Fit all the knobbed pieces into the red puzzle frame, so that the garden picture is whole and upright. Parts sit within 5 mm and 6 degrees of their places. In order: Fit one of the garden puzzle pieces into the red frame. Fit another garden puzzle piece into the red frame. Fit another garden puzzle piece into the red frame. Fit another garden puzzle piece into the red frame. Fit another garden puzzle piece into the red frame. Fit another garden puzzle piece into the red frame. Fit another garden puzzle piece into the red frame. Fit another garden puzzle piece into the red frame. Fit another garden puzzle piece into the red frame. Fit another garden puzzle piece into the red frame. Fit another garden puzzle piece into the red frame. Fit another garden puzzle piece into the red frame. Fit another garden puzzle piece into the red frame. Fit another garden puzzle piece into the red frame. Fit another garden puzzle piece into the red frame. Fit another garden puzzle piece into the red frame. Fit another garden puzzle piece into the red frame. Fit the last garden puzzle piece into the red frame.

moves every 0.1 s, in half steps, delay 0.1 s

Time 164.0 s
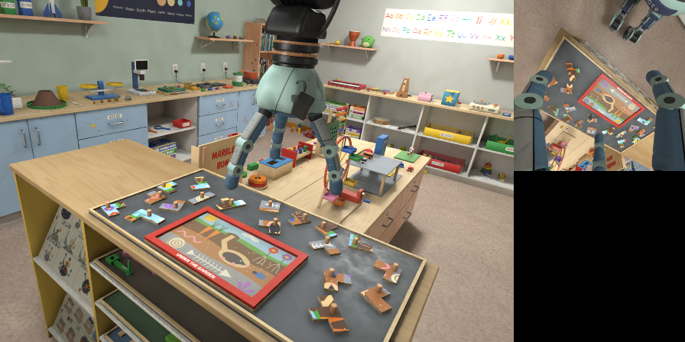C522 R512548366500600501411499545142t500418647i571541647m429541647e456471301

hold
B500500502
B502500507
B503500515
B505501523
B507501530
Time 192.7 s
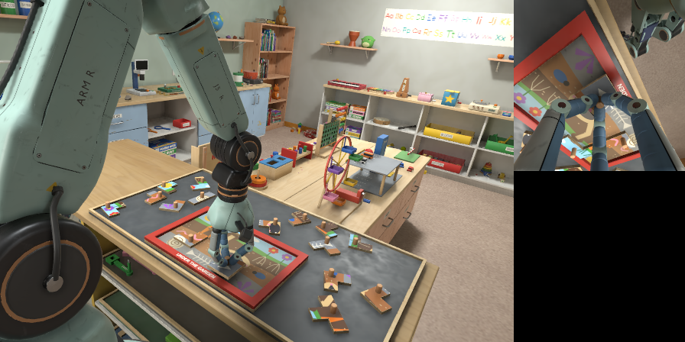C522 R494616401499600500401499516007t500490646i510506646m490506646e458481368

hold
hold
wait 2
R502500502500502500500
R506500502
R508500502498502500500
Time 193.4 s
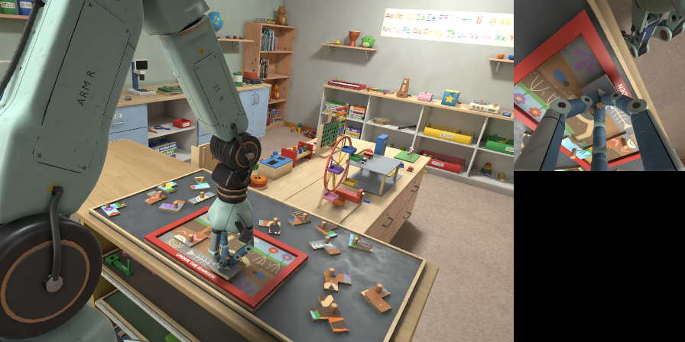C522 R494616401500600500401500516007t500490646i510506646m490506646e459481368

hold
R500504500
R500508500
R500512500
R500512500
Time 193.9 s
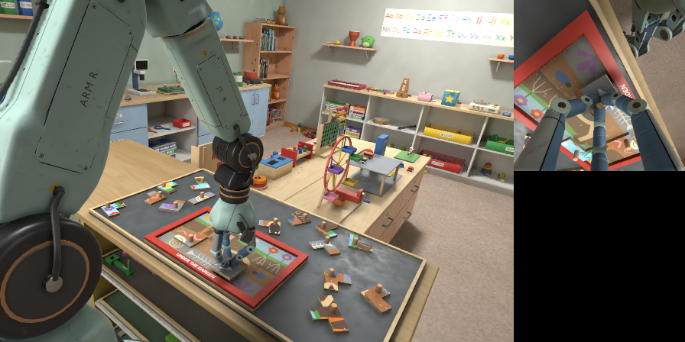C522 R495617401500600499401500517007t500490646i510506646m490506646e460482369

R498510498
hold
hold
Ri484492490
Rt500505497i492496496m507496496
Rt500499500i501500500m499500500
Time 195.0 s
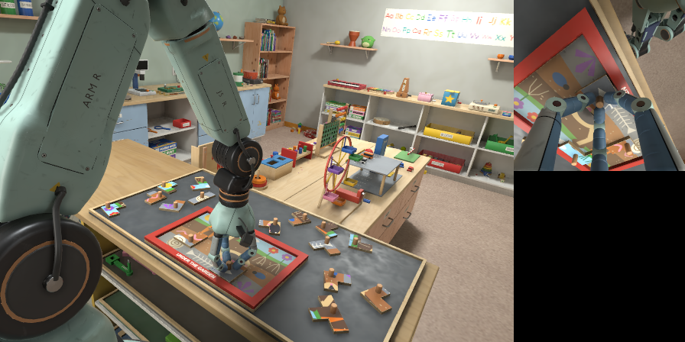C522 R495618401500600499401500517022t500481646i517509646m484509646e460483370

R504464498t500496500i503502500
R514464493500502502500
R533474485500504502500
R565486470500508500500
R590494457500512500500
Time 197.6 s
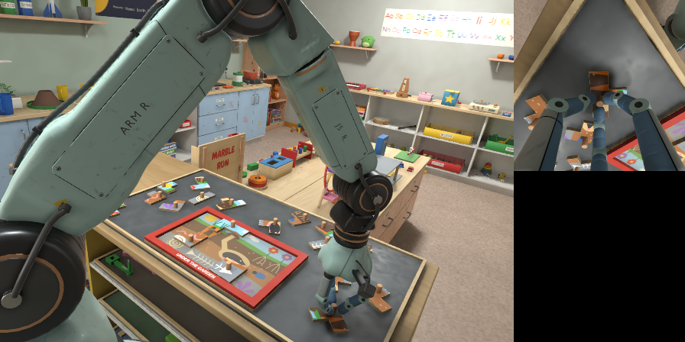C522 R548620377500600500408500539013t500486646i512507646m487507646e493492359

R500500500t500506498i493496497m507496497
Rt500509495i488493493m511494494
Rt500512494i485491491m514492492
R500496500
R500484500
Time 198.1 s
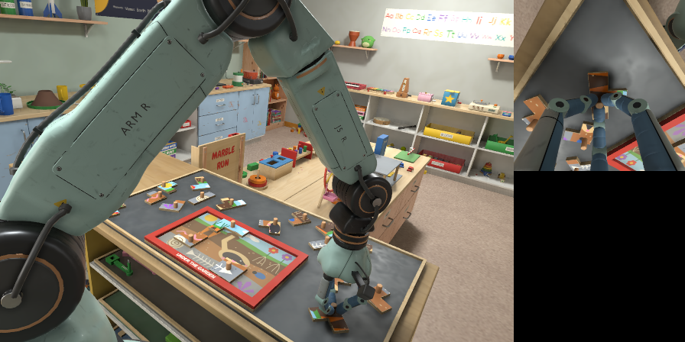C522 R548621377500600500408500539007t500489645i510506645m490506645e494492360

R500470500
R500456500
R498448500500502500500
R488458510500514500500
R473472525500530500500
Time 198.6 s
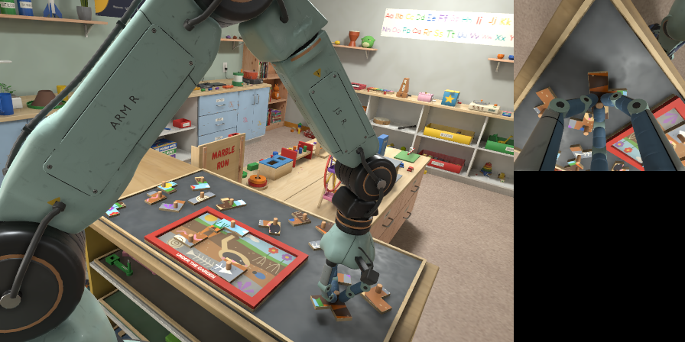C522 R547612377500600501408500540007t500489645i509506645m490506645e489488357

R450486548500556502500
R430494565500578502500
R415498577500592500500
R411498581500598500500
R411498581500598502500
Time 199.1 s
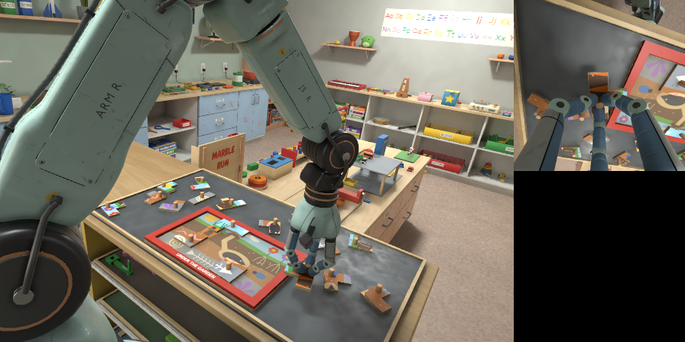C522 R532608391501600500445500583007t500489645i509506645m490506645e477484362

R413500579502598502500
R411500581502598500500
R411500581502600500500
R413500581502598502500
R411500583502600502500
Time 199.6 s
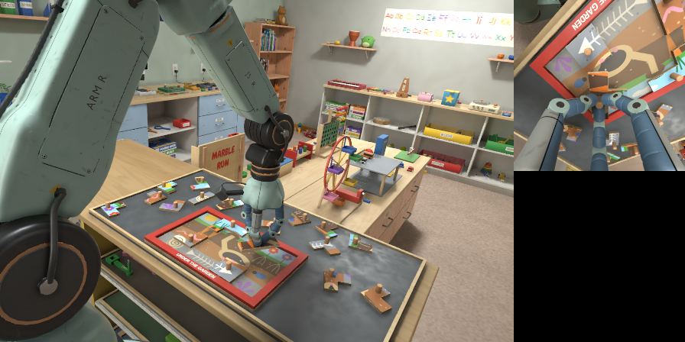C522 R508607412501600500534500594007t500489645i509506645m490506645e463483370

R415500579502594502500
R425502567502582502500
R446508550502562502500
R469518529502536500500
R485534513502518500500
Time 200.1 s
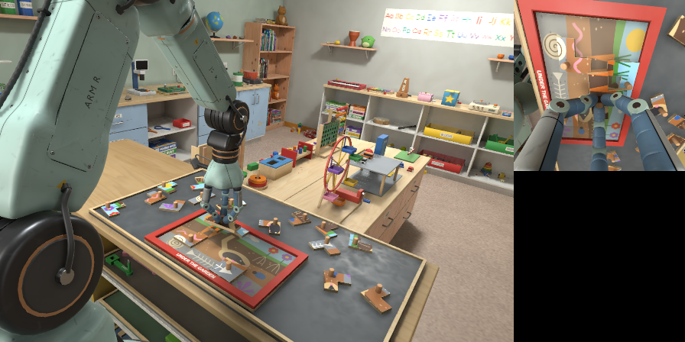C522 R487608431500600500591500542007t500489645i509506645m490506645e454486377

R496540506
R500526500
R502510498
hold
R500500500
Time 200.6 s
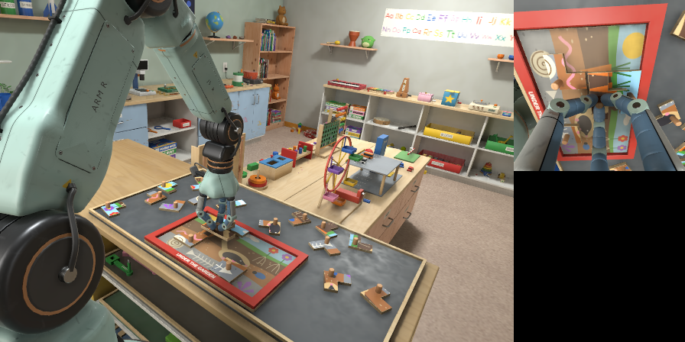C522 R485615433500600500594499535007t500489645i509506645m490506645e455489381

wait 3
R500500498
R500502494500502502500
R500504490502504502500
R498504492
R498504498
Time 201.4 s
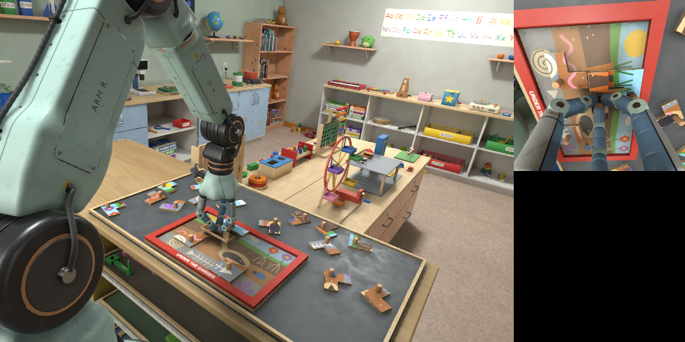C522 R485616431499600501594500533007t500489645i509506645m490506645e455489381

R500508500
R500510500
R500510500
R498512500
R498510500500498500500
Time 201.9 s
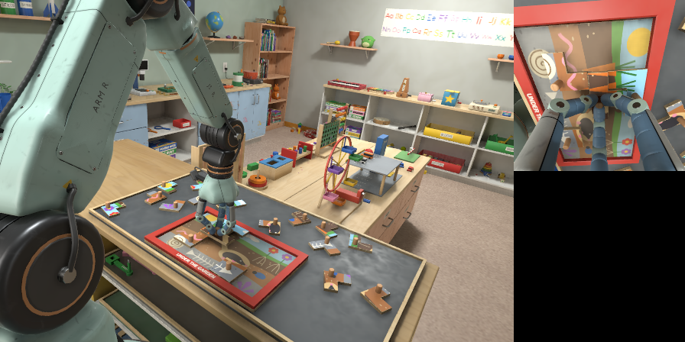C522 R485618431499600501594500533007t500489645i509506645m490506645e455489382

R500506500
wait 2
Rt500506497i492495495m508496496
R500500500t500501499i498499499m501499499
Rt500498500i501501500m499501500
Rt500496500i503502500m497502500
R500500500t500492500i508504500m493504500
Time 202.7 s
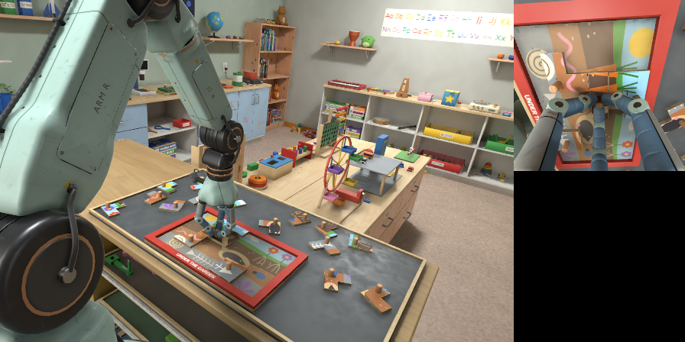C522 R485619431500600501594500534010t500487646i511506646m488506645e455490382

R500496500t500488501i512507501m488507501
R500478500i510505501m491505501
R498462502i506503501m495503501
R490464512500498500500
R477474527498496500500
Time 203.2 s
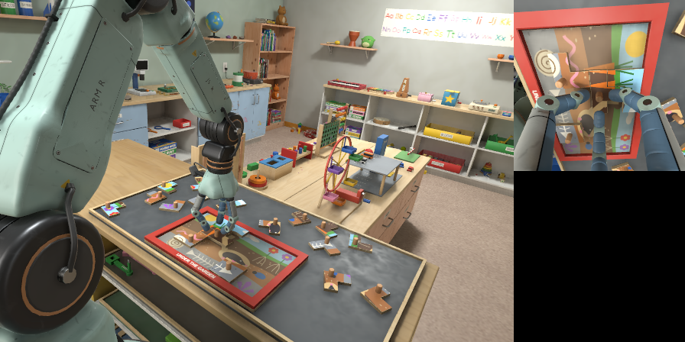C522 R484613432500600502594500534034t500475647i522512646m478512646e454488380

R454484550498492500500
R433492570500488500500
R423498581500486500500
R419500585500484500500
R419500585500484502500
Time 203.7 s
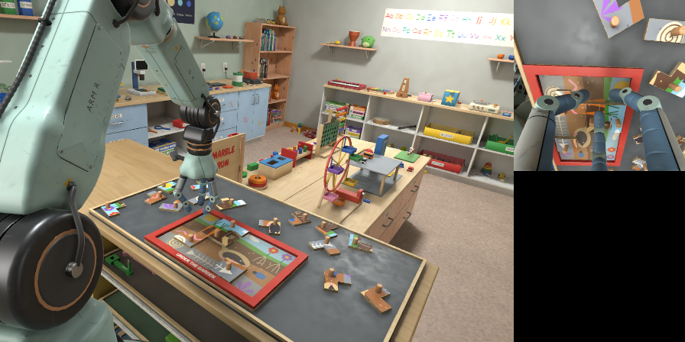C522 R468610448500600500590500543035t500475647i522512647m478512646e448491384

R419500585500484502500
R417500587502484500500
R419500585502486500500
R425500579502486500500
R431500574502488502500
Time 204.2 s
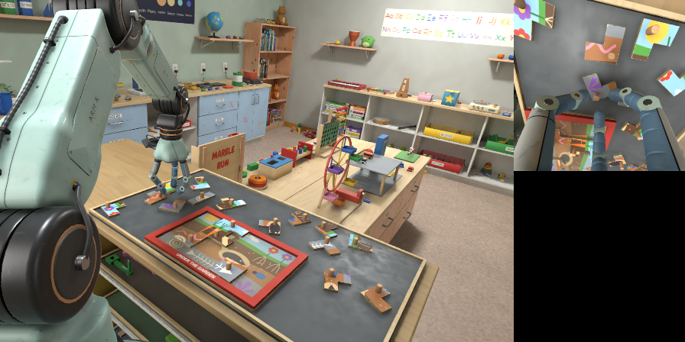C522 R446610471500600500583500556035t500475647i522512647m478512646e439502396

R452506552502492502500
R471512531500494500500
R487520514
R498526504
R502518500
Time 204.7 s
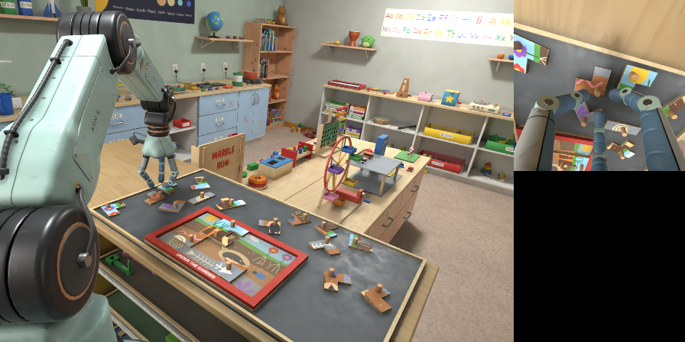C522 R436613481500600500579500561035t500475647i522512647m478512646e435513403

R500506500
hold
hold
hold
R500504496502500500500t500512500i490494500m509495500
R498510492
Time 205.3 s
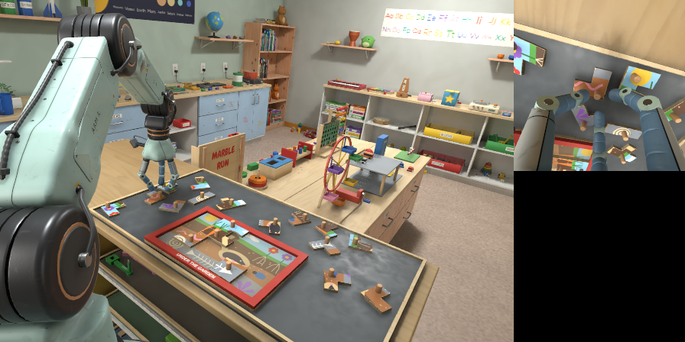C522 R436615481500600500579500561035t500475647i522512647m478512646e435513404

R498516494t500512500i489494500m510495500
R498522498t500502499i496498498m503499499
R500522500t500506497i492496495m508496496
R500518500t500502499i498499499m501499499
R500510500t500506498i493496497m506496497
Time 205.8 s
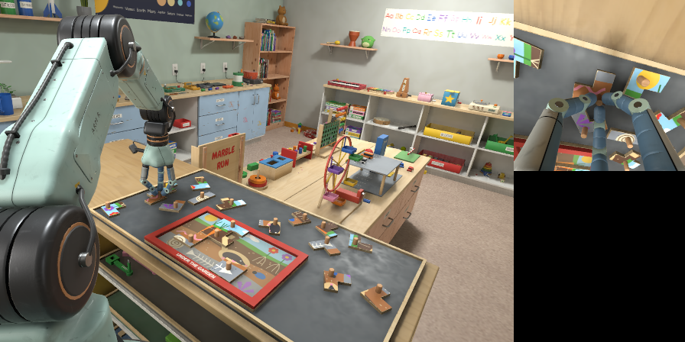C522 R436619480500600501579500561011t500487646i511506645m488507645e435514404

R500506500t500510495i488493494m511493494
Rt500512494i484491491m515491492
Rm514492492
Ri486492492
R500498500
R500486500
R500470500
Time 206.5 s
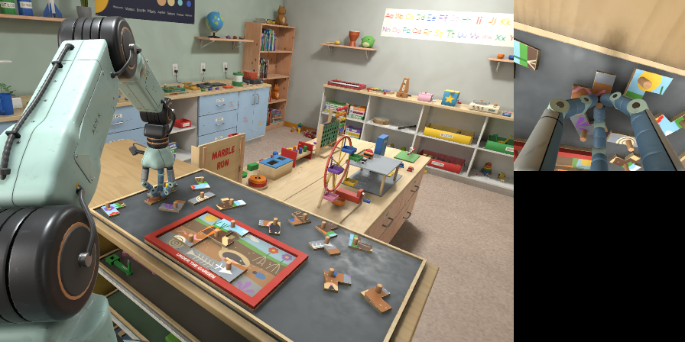C522 R436620480500600501579500561007t500489645i509505645m490506645e435515404

R500456500
R502450496500498500500
R509458486500488500500
R517470473500472500500
R530486449500446500500
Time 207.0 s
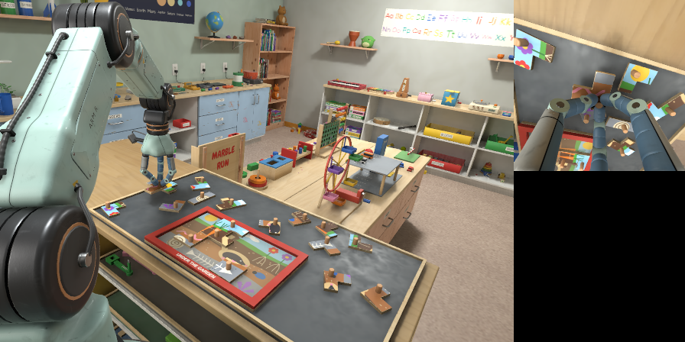C522 R436610479500600501577499564007t500489645i509505645m490506645e435509401

R543494428500424500500
R551498414498412500500
R553500412498408500500
R555502410498404498500
R553502412498406498500
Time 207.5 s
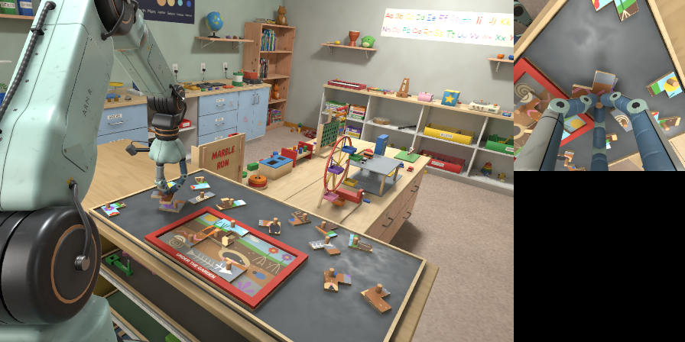C522 R448608460499600502518499598007t500489645i509505645m490506645e439495389

R549500418498412500500
R545502424500418500500
R532510445500440498500
R517520469498466498500
R507532486498484498500
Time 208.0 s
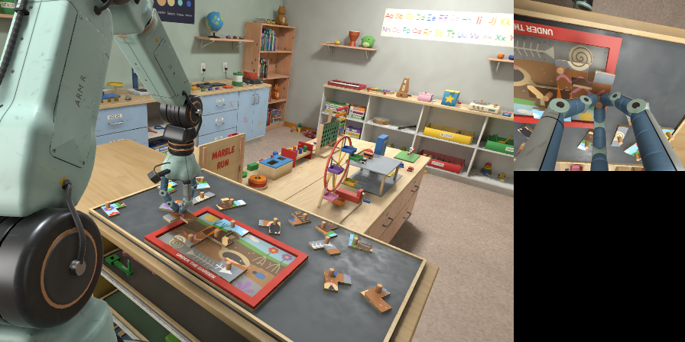C522 R461609439499600502445498583007t500489645i509505645m490506645e443486378

R502540498
R500528500498500500500
hold
hold
Ri485492491
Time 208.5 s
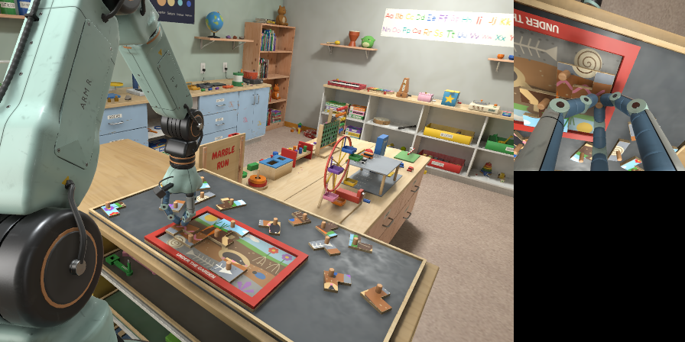C522 R462616437500600501439499580007t500489645i509505645m490506645e444489382

hold
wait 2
R502500502500502500500
R504498506500504502500
R504498506500506502500
R502500504
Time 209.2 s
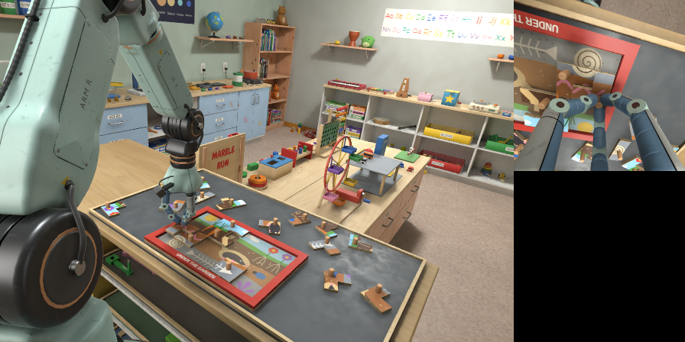C522 R462616438499600500441499580007t500489645i509505645m490506645e444489382

R500504502
R500508500
R500510500
R498512500
R498510500
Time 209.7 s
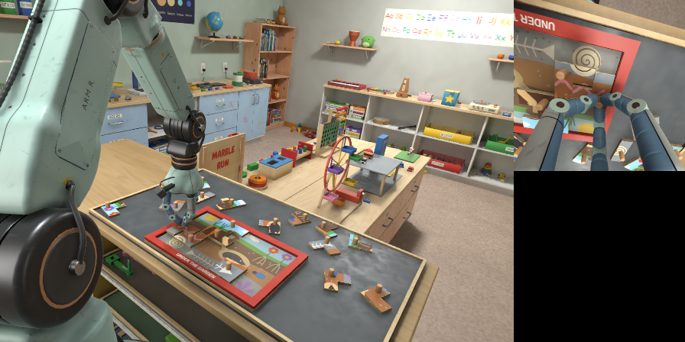C522 R462617439499600500442499581007t500489645i509505645m490506645e444490383

R500506498
R500502498
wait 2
R500500500t500508496i489494493m509495495
Rt500502499i497498498m503498499
Rt500499500i501501500m499501500
R500500500t500497500i503502500m497502500
Rt500494500i505503500m495503500
R500496500t500487500i512507500m489506500
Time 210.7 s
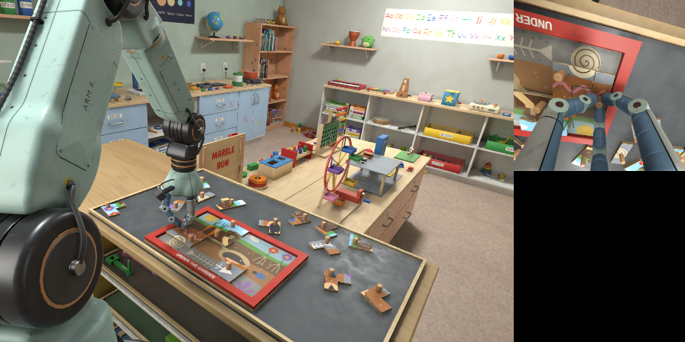C522 R462618438499600501442499581010t500487646i511506645m488507645e444490384

R500480500t500489501i510506501m491505501
R500464502m494503501
R495462514
R487472532500498500500
R476486563500496500500
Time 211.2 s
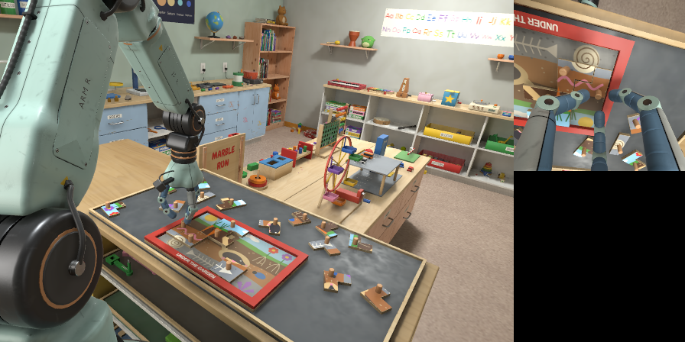C522 R462612440499600501442499582034t500475647i521512646m478513646e444488381

R467494587500496500500
R465498593
R467500589500496498500
R476506565
R485514539
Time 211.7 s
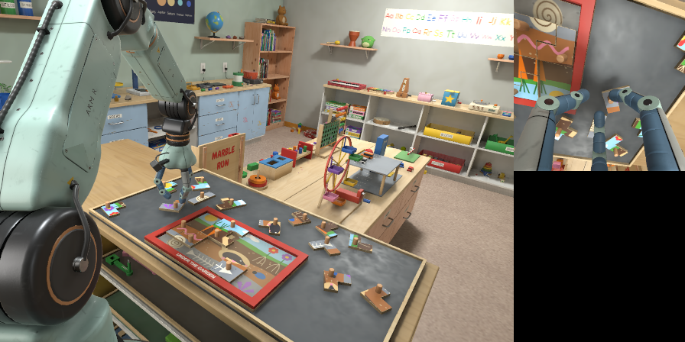C522 R453610461499600500439500580034t500475647i521512646m478513646e441497391

R493522516
R498526504
R500516500
hold
hold
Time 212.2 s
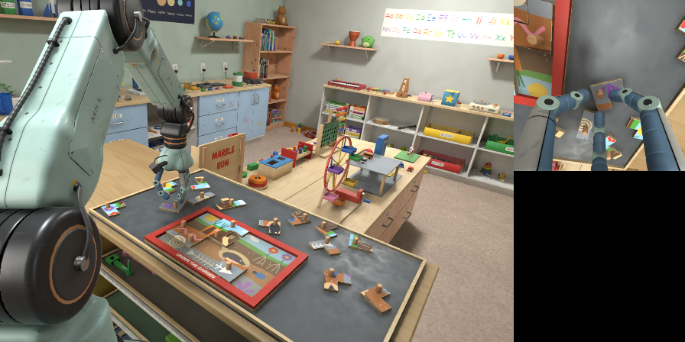C522 R451615466500600500439500579034t500475647i521512646m478513646e441502396

hold
hold
R500516500t500512500i491495500m509494500
R498530500m510494500
R498530500t500512500i490494500m510494500
R500518500i496497500m505498500
